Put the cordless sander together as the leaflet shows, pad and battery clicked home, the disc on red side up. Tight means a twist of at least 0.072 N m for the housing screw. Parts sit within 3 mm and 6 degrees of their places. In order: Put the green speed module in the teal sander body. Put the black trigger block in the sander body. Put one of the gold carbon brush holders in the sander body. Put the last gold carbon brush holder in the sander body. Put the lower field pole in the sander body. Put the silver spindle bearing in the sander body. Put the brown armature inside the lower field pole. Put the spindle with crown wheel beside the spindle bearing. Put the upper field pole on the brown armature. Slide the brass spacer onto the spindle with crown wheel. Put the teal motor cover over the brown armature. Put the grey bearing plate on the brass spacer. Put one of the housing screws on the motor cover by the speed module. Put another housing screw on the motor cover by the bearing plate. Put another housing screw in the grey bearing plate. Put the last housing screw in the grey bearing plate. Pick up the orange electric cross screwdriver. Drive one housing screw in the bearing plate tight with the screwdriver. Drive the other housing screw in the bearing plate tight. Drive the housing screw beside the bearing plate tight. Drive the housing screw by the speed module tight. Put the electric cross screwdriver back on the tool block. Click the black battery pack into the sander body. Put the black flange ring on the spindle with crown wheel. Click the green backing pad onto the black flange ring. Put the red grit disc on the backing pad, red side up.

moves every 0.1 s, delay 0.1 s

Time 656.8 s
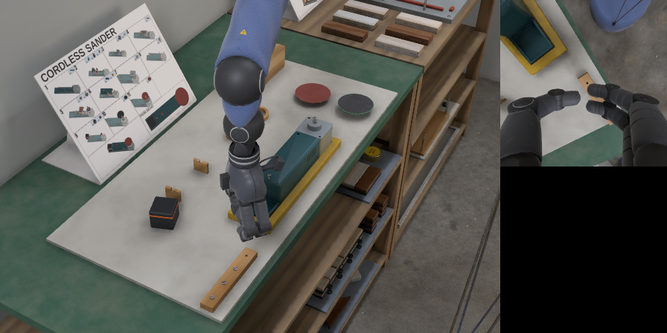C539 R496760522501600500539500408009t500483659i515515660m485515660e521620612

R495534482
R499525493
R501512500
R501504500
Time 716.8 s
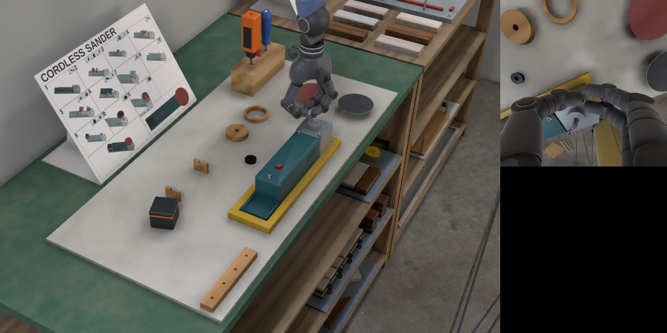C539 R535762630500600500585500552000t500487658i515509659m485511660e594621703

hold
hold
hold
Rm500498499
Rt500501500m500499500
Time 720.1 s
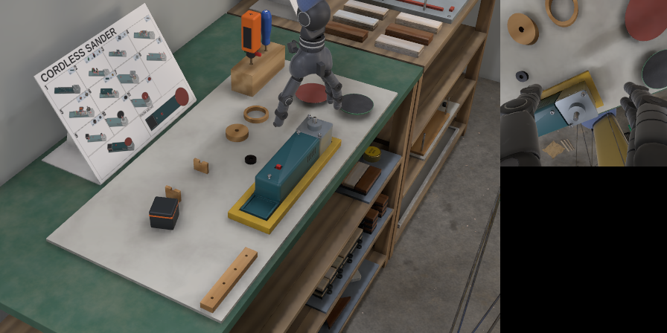C539 R535758630500600500585500552151t500411678i515585680m485584680e595619703

R501496498t500503499i500498499m500498499
R501485499t500511500i500489500m500489500e503492501
R500471499t500512500i500489500m500488500e506484504
R499455501500501500500t500511499i500489499m500489499e511477505
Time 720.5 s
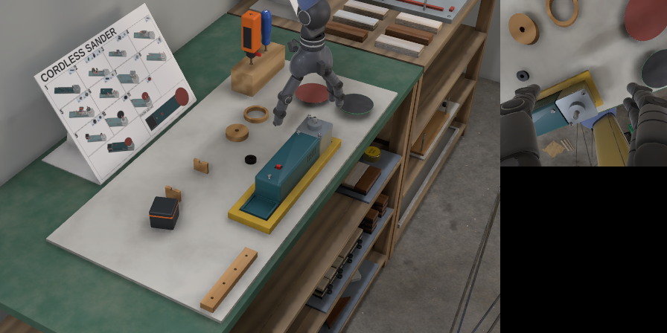C539 R535754630499600500585500552143t500416677i515582679m485582679e596616704

R499445504500502499500t500507499i500490499m500490499e514475506
R496440509500503500500t500506500i500489500m500489500e519475507
R493442514500506500500t500506500i500488500m500488500e520476507
R488450525500511499500t500506500i500488500m500487500e522481508
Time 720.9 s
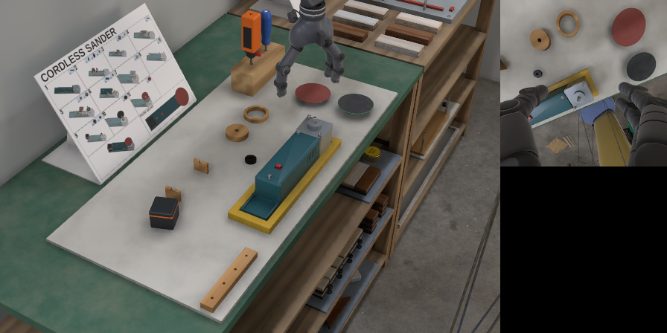C539 R534735632499600500587501550122t500426677i515570678m485570678e601607706

R482459535500516499500t500507500i500488500m500488500e520484507
R478476545500523499500t500508500i500488500m500488500e517493506
R476489551501528499500t500509500i500488500m500488500
R475496553501531500500t500509500i500488500m500488500
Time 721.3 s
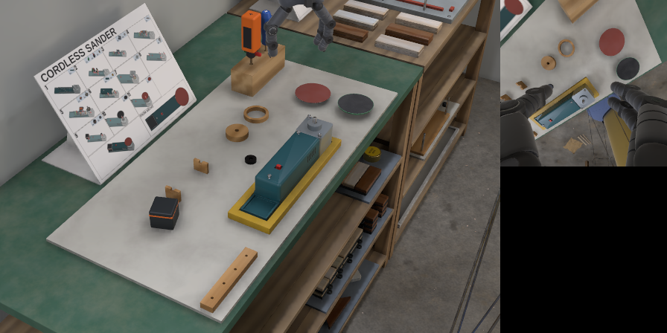C539 R527719646500600499596501529099t500434677i515555678m485555678e609601709

R475497553501531500500t500509500i500490500m500495500
R475497554501532500500t500510500i500495500m500495500e502503501
R475497552501530501500t500509500i500497500m500496500e498500499
R475497553501528501500t500511500
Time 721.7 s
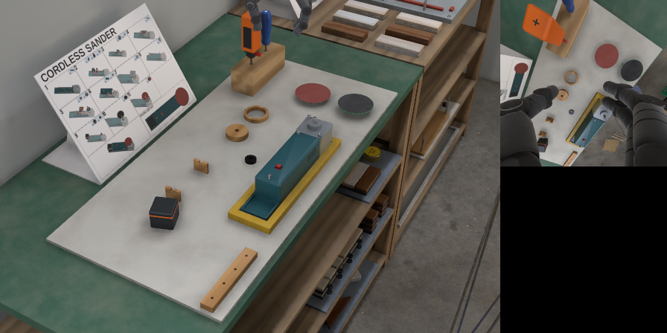C539 R517718669501600499599499485076t500445677i515543678m485545678e612602710

R476497551501525501500t500503500i500495500m500496500
R482498539501517500500t500514498i500487498m500487498
R489500524502510500500t500503500i500498500m500498500
R495500511t500502500i500504500m500503500
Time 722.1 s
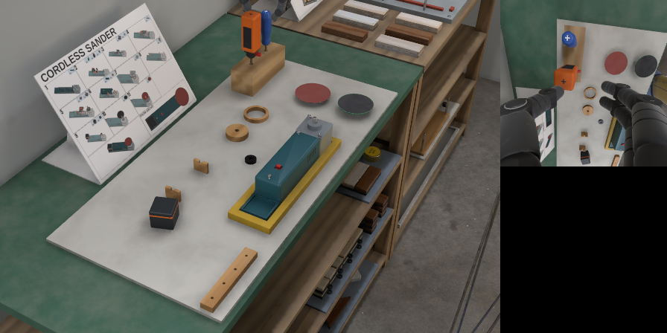C539 R507718689501600499588499452061t500455676i515538678m485539678e609602709

R499499502501501501500i500507501
hold
R502498498
R500499499
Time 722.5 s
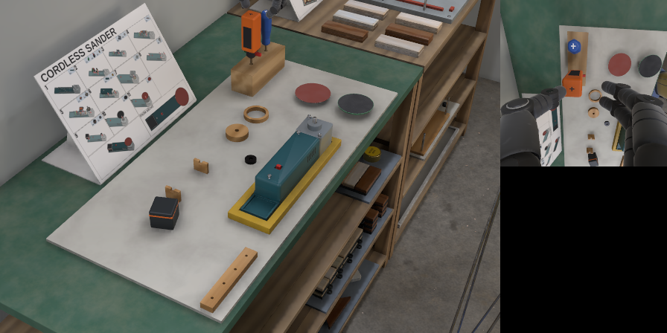C539 R505718693500600500586500449061t500457676i515541678m485541678e609603709

R495503501
R490506503
R488508504501499500500
R488510504
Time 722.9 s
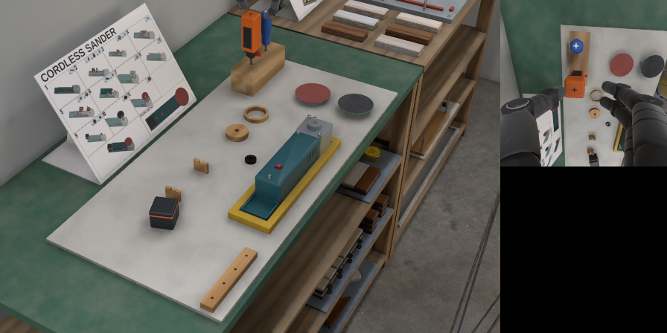C539 R503720693500600500586500449061t500457676i515541678m485541678e607603708

R494521503
R499533501e490515497
R502540499e492516498
R502540499e491518497
